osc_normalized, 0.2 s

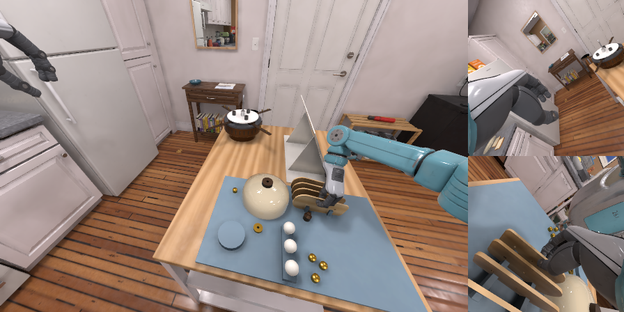R 500 -304 81, 7 15 -99, -98 22 -4, 0, tips 17 40 123, 22 55 124, 5 55 123. L 508 387 463, 34 1 -94, -94 -5 -34, 33, tips 15 -23 124, 21 -71 125, 4 -71 125. Base. Head 0 39. Camera 174 0 544, 78 0 -63, 0 -100 0

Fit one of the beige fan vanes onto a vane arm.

[0.000, 0.000, 0.000, 0.000, 0.000, 0.000, 1.00, 0.000, 0.000, 0.000, 0.000, 0.000, 0.000, 0.000, 0.000, 0.000, 0.000, 0.000, 0.000, 0.000, 0.000, 0.000, 0.32, 0.000, 0.000, 0.000, 0.000, 0.000, 0.000, 0.000, 0.000, 0.000, 0.000, 0.000, 0.000, 0.000, 0.000]
